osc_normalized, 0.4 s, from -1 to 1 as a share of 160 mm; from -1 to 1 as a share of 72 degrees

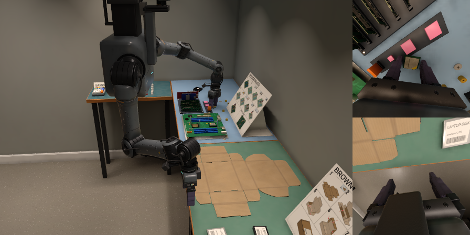R 313 -447 97, 0 0 -100, 24 -97 0, 94. L 419 611 15, -7 -1 -100, 56 83 -5, 48. Base. Camera 372 -1369 897, -10 89 -45, 99 11 -1

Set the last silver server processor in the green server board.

[0.000, 0.000, 0.000, 0.000, 0.000, 0.000, -1.00, 0.002, -0.002, 0.004, 0.006, -0.002, -0.007, 0.41, 0.000, 0.000, 0.000]
